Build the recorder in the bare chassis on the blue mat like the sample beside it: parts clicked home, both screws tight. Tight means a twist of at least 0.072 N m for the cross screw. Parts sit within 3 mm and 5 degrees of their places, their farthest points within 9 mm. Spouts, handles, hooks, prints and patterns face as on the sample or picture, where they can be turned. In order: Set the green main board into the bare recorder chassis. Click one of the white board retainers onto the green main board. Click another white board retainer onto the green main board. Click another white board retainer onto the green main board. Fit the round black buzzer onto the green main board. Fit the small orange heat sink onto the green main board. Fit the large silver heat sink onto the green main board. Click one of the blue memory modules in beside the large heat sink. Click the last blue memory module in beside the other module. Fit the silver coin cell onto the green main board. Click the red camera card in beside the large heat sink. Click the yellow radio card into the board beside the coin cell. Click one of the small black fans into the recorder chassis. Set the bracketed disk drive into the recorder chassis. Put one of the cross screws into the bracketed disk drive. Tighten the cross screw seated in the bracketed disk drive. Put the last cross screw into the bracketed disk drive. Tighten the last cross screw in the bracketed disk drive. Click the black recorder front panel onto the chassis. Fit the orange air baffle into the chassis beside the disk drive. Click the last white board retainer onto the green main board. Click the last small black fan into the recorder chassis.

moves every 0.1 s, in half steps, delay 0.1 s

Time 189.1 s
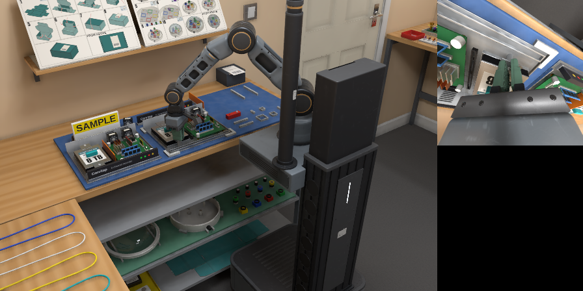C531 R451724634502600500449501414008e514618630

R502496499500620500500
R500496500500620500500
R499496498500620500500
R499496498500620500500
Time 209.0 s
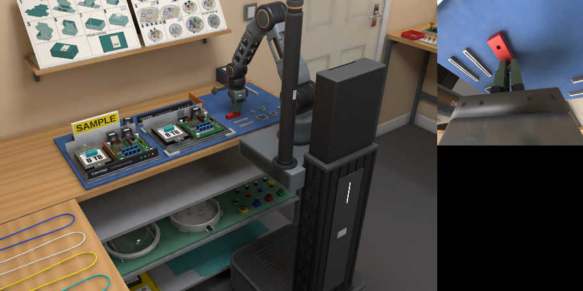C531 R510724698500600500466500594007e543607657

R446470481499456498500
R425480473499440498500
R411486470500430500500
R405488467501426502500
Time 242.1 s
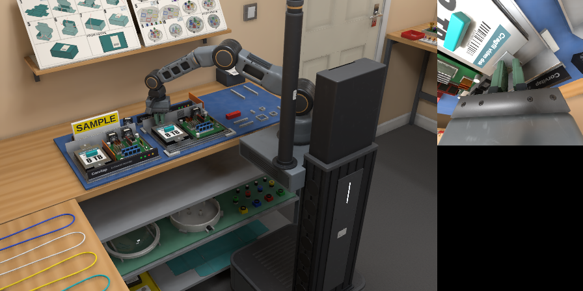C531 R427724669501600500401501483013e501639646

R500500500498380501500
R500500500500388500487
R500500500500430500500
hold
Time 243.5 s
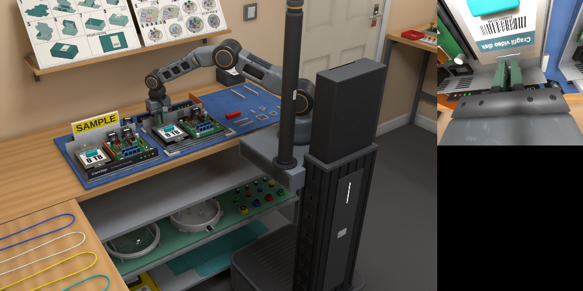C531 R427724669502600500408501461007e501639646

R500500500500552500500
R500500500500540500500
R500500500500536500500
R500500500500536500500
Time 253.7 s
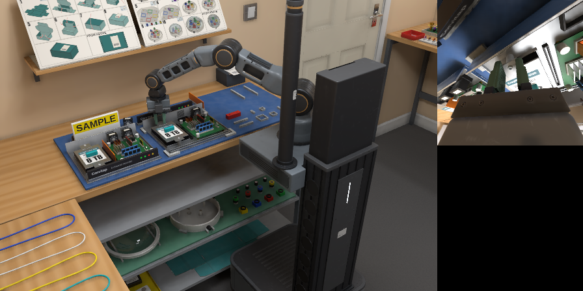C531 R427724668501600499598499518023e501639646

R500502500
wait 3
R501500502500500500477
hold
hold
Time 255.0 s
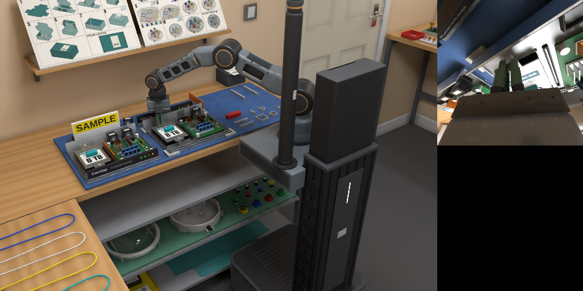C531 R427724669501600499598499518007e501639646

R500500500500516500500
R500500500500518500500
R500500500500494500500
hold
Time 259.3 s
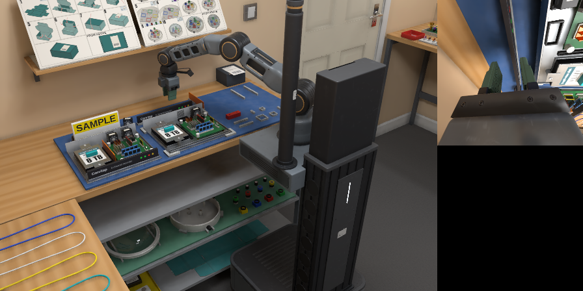C531 R435711703495600508556510418036e508637660

R483530487492502495500
R475546482489500493500
R475552482488500491500
R483548487
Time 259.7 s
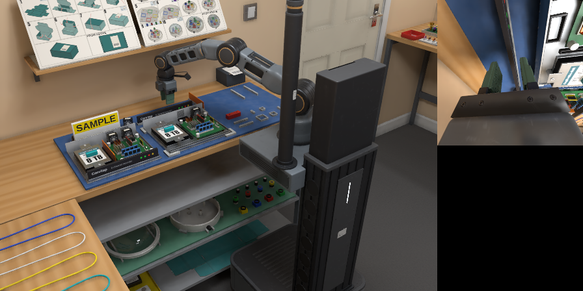C531 R431718700499600502556502417028e503649661

R492540495
R497532499
R498526501
R500516500
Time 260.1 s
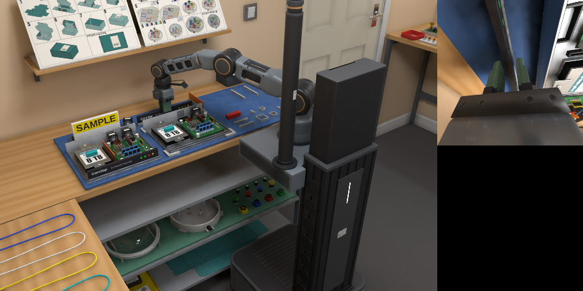C531 R429727699501600500556500417024e501654661

hold
hold
R500498500500500500476
hold
R500500500
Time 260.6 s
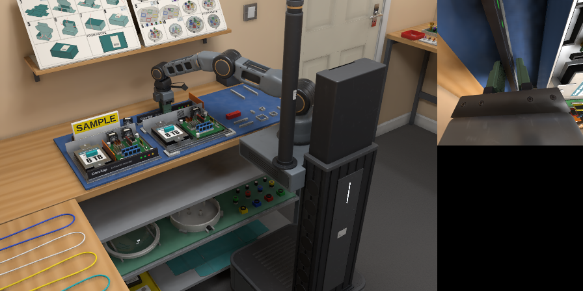C531 R429728699501600500556500417024e501654661

hold
hold
hold
hold
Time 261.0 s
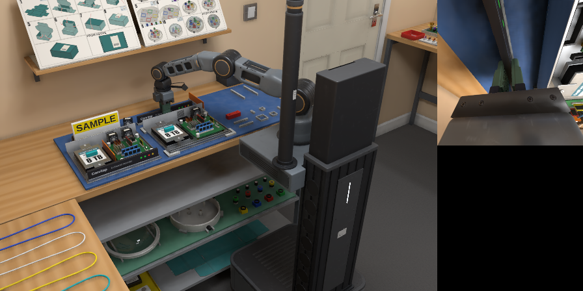C531 R429728699501600500556500417009e501655661

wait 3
R503480498
R506458491
R522440468
R538436444
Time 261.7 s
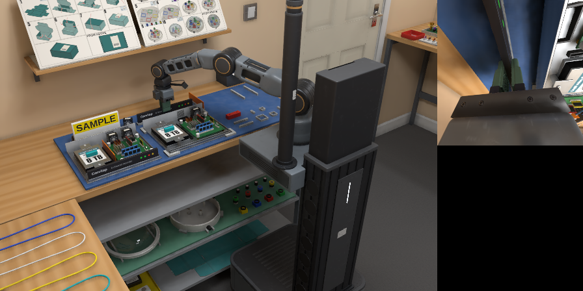C531 R430722698501600500556500417009e503646659

R553448425
R559470417
R562488413
R562496410
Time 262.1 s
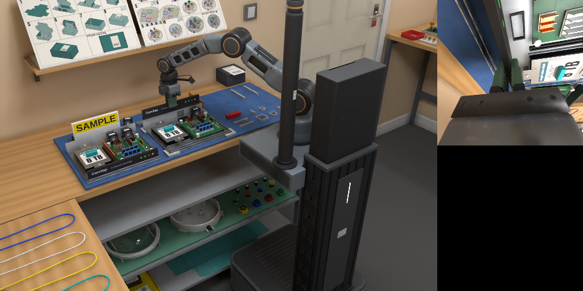C531 R442713682500600500556500417009e513624649

R564500409
R564500409
R564502409
R564504409
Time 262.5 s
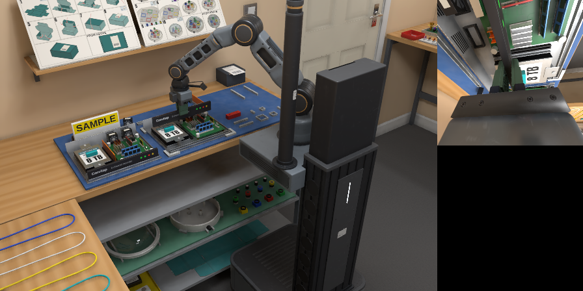C531 R456713662500600501556500417009e523612639

R562508410
R558514415
R545526432
R532538452
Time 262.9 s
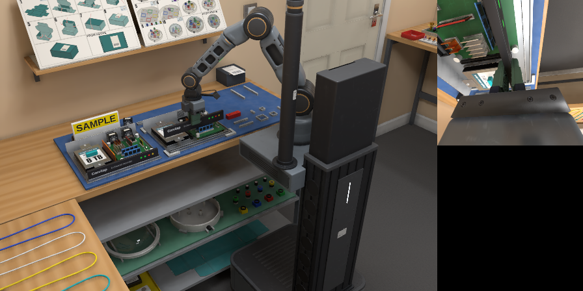C531 R469715643500600501556500417009e530606632

R514540477
R503532493
R500518500
hold
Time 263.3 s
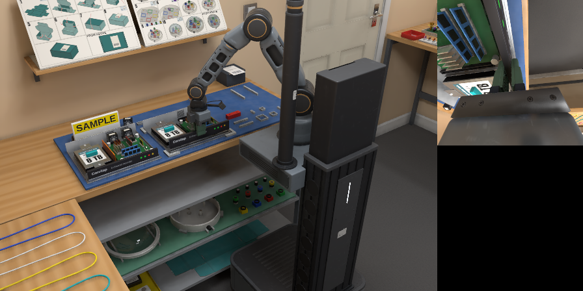C531 R472723639501600500556500417009e527608631

hold
hold
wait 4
R500502500
R499506503501500497500
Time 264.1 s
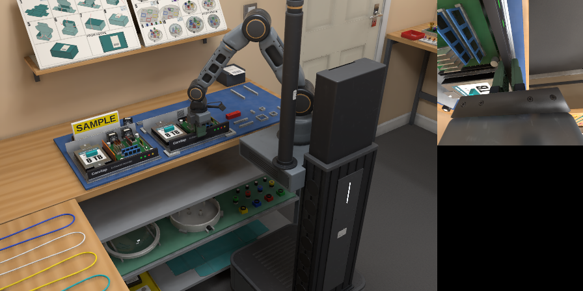C531 R472723639501600500556500417009e527608631

R499506503
R500506500
R502506499
R500508500
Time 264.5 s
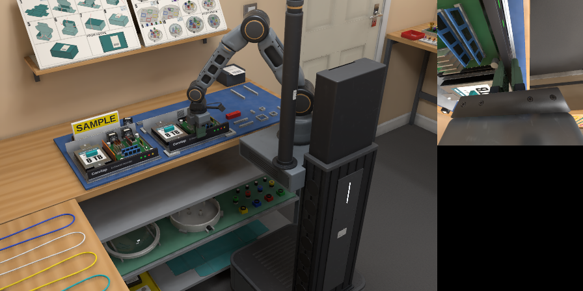C531 R472724639502600500556499417009e525609632

hold
R500504500
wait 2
R500500500
R500494500
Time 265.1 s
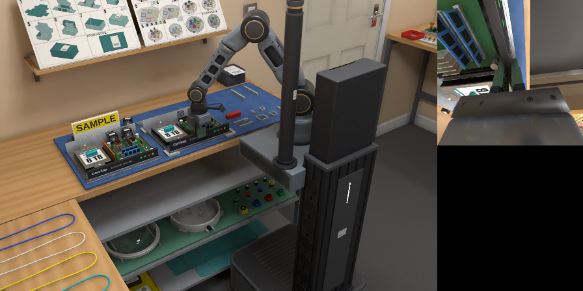C531 R472725639501600500556499417009e525609632

R499492498
R499492498
R500492500
R501494502
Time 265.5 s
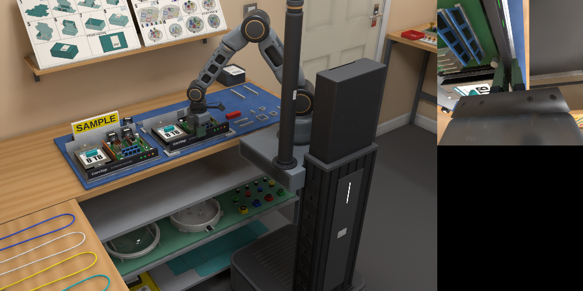C531 R472723639502600501556499417009e526608631

R501496502
hold
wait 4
R503504501
R503506501
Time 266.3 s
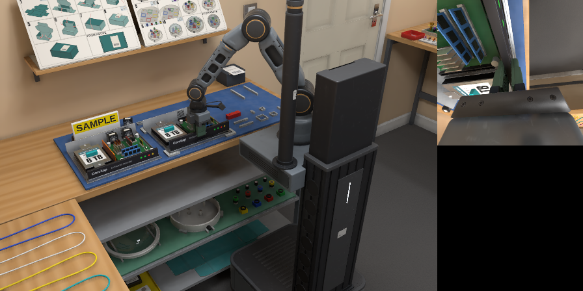C531 R472723639502600501556499417009e526608631

R503506501
R501506502
R500508500
R500508500
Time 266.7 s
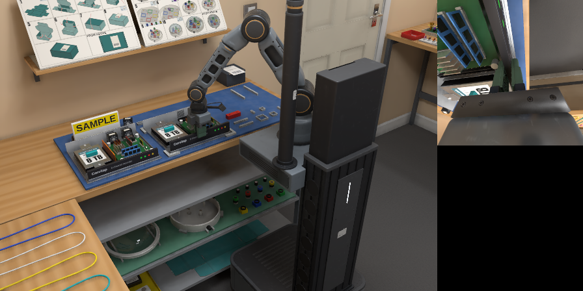C531 R473724639502600501556499417009e525609632

hold
hold
hold
R500506500
R500512500
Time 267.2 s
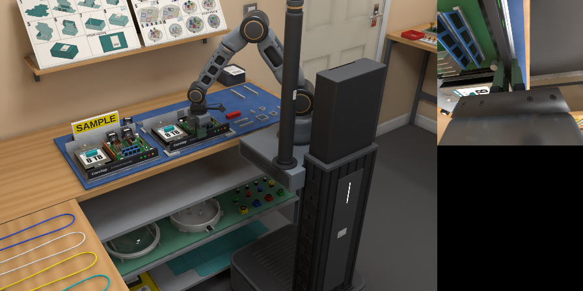C531 R473725639502600501556499417009e525609632

R500518500
R503518501
R501522502
R501528502
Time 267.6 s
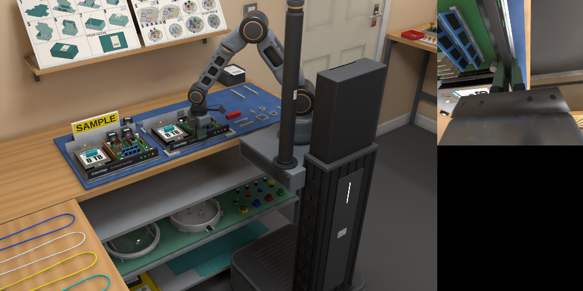C531 R473726639501600500556499417009e524610632

hold
hold
R502518499
R503508501
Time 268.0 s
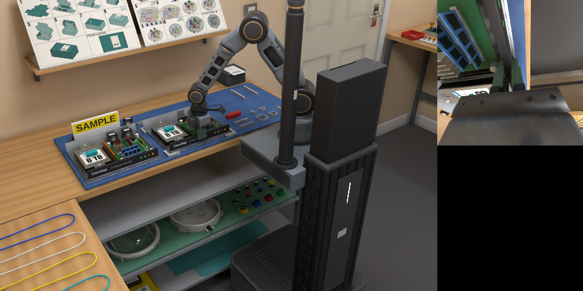C531 R473726639501600500556500417009e524610632

R503502501
R503498501
hold
hold
R500500500500500500500
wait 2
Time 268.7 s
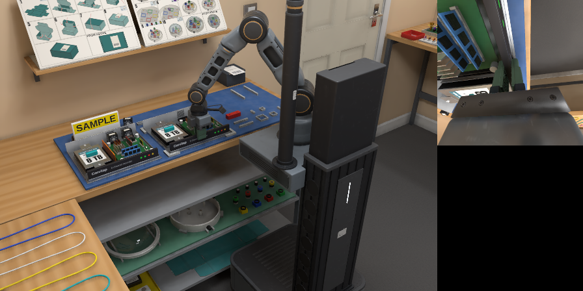C531 R473726639501600500556500417009e524610632

hold
R500500500500500500510
R500500500500500500508
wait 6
R501480502502500499500
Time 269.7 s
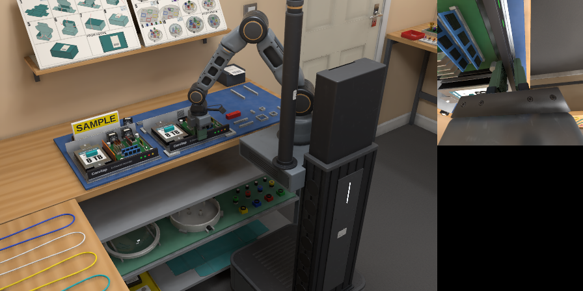C531 R473726639501600500556500417017e524610632

R503460505502498499507
R501454521500490500500
R497460542499480498500
R495476564499466498500
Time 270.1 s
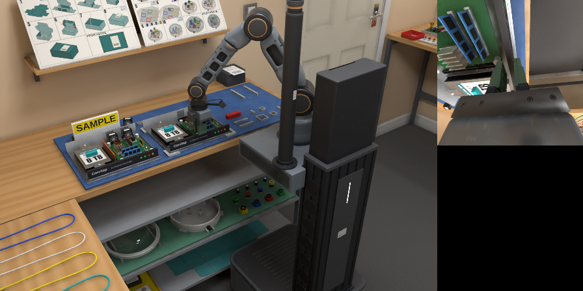C531 R473718642501600501560500420017e530606633

R494490579500456500500
R493498589500452500500
R492500590500452500500
R493502589500452500500
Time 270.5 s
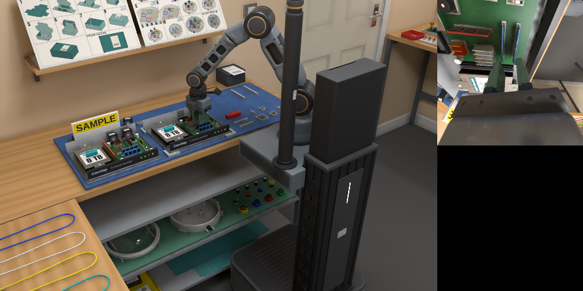C531 R471716660502600500583499444024e529608640

R493500589501452502500
R494500590500452500500
R494500590500452500500
R493498589500452500500
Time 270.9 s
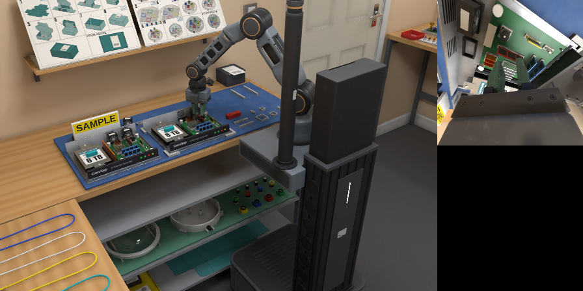C531 R469716679501600500597499477024e526613649

R493498589503452501500
R493500589503452501500
R494500590500452500500
R494498590500452500500
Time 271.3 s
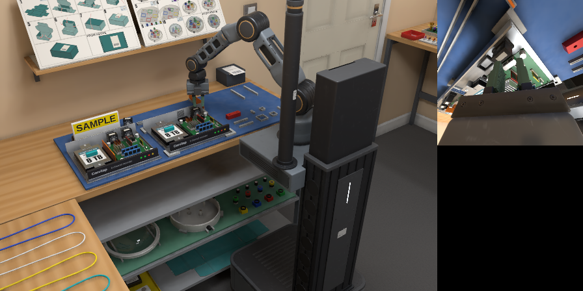C531 R468716699501600500599499513024e524619659

R495498588500452500500
R494500579500456500500
R493500570500462500500
R496500551500472500500
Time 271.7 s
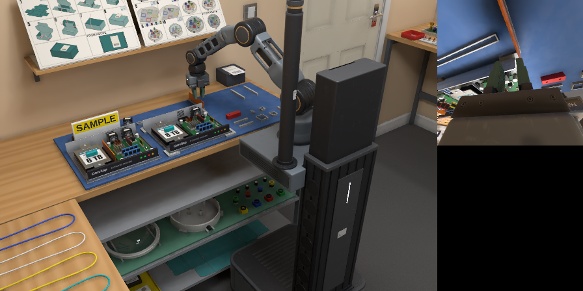C531 R466716717501600499589500546024e522628668

R498500532501482502500
R499500514
R500500504502498499500
hold
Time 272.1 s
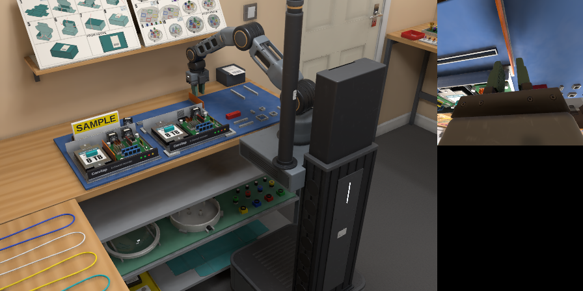C531 R466716723500600499583500556024e521630670

R499500498500500500500
hold
hold
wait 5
R493508511500500500493
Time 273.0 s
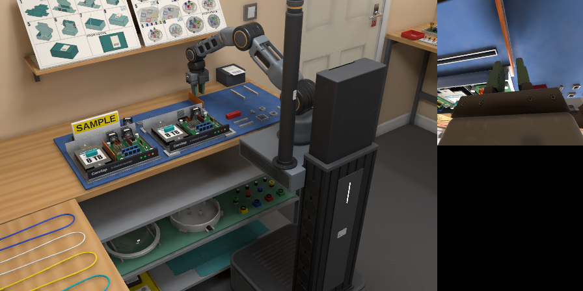C531 R466716723501600499583500556024e521630670

R486518520
R486528523
R488530519
R495528510
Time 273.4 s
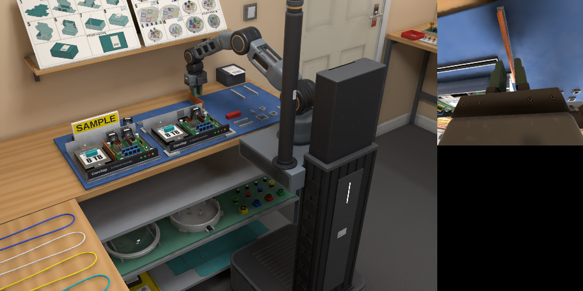C531 R463721727501600499583500556017e518637674

R498524504
R500514500
hold
hold
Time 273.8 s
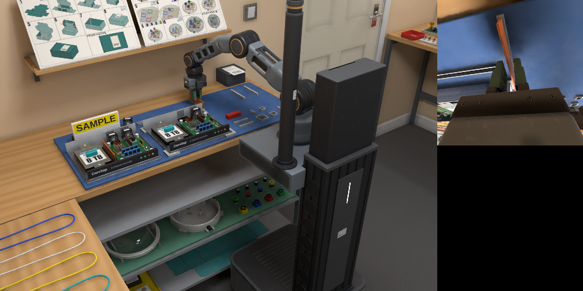C531 R462725728501600499583500556017e518639674

R500500500500500500483
hold
hold
hold
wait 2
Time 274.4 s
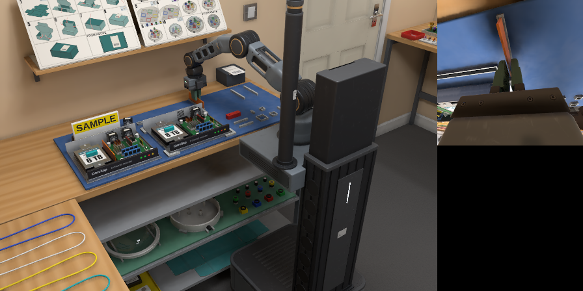C531 R462725728501600499583500556003e518639674

hold
hold
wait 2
R500482500
R500464500501500502500
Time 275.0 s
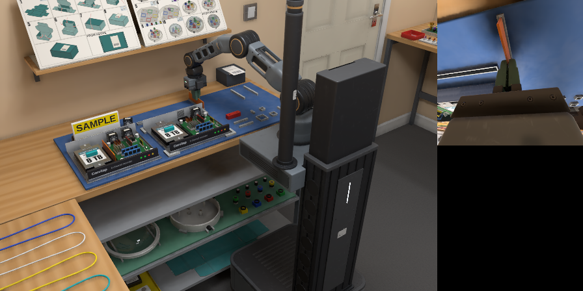C531 R462723728501600499583500556002e518639674

R500454496509500506500
R499452491518500510500
R499450487516500511500
R500454484509500506500
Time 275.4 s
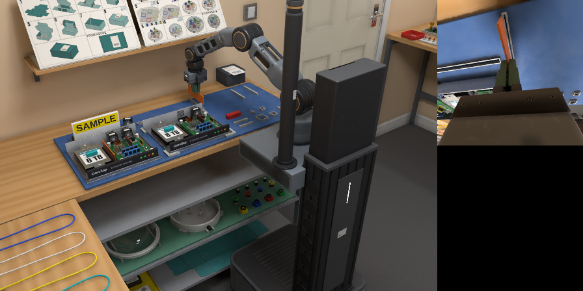C531 R462713726494599509583500556002e522628669

R496466474499500498500
R493476462491500494500
R493482455489500493500
R493484450490500495500
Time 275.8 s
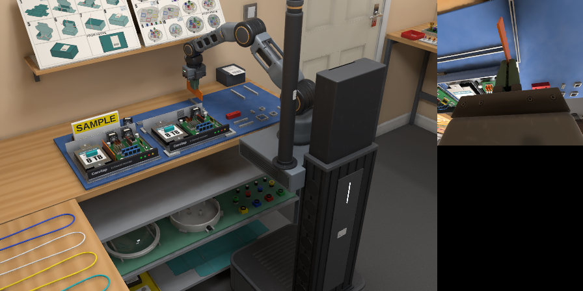C531 R461707719497600505583500556002e522624665

R489490429491500494500
R486496408491500494500
R485500399
R485500399
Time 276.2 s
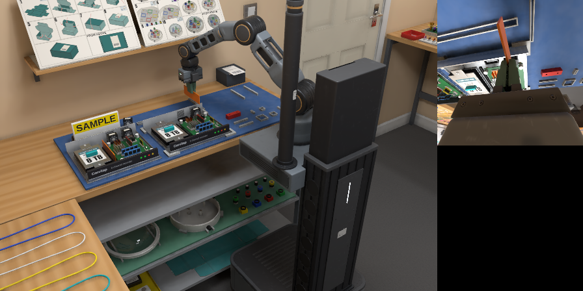C531 R459706700501600500583499556002e522619657

R487500398
R485500399
R485502399
R486508401
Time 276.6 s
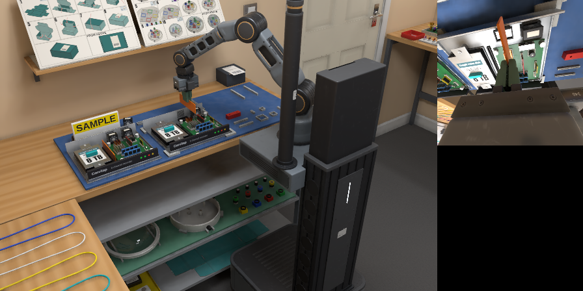C531 R456706678501600500583499556002e523614647

R487520410
R488530423
R492544449
R498552473
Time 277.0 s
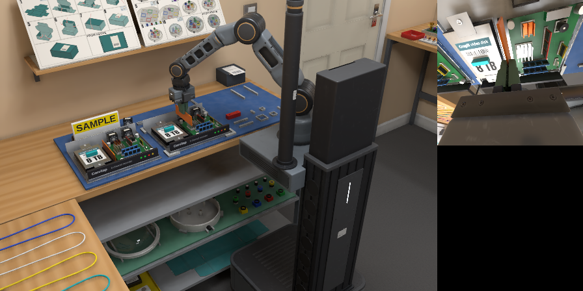C531 R454712661501600500583499556002e520614641

R498544489
R499530498
R500516500
hold
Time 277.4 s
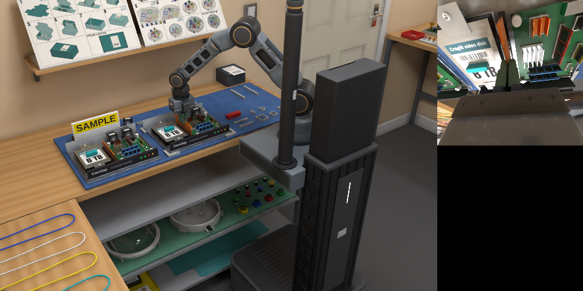C531 R453720660501600500583499556002e517617641

hold
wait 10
R501502502
R499506503
R498508501
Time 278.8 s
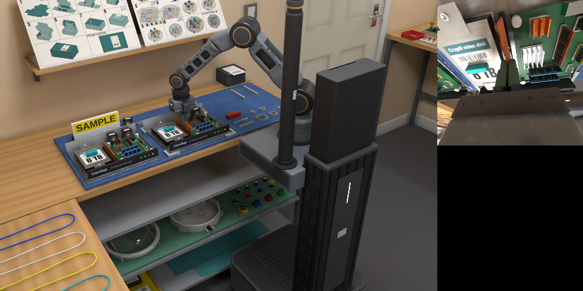C531 R453720660501600500583499556002e517617641

R500506500501500502500
R500506500
R500508500
hold
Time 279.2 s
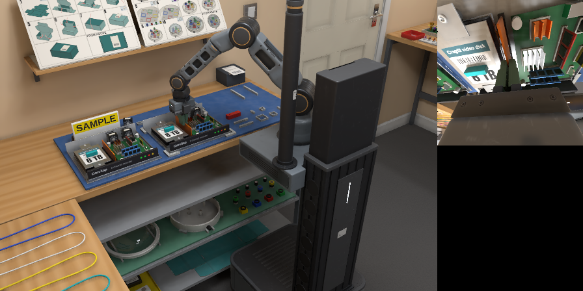C531 R453722660500600500583500556002e516618641

hold
hold
hold
R500506500
R500512500
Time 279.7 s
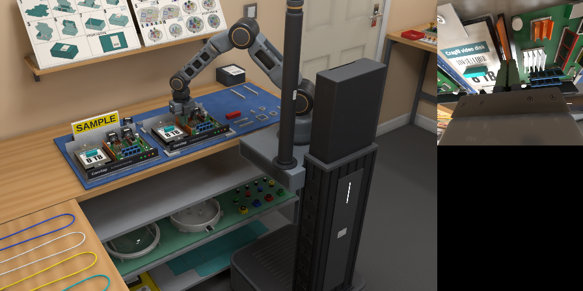C531 R453722660500600500583500556002e516618641

R500516500
R500516500
hold
hold
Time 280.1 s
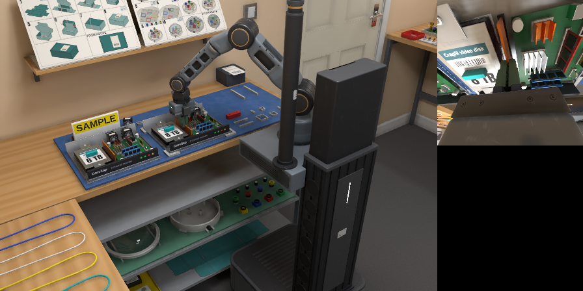C531 R453724660500600500583500556002e515619642

R500508500
R500502500
hold
hold
R500502500502500499515
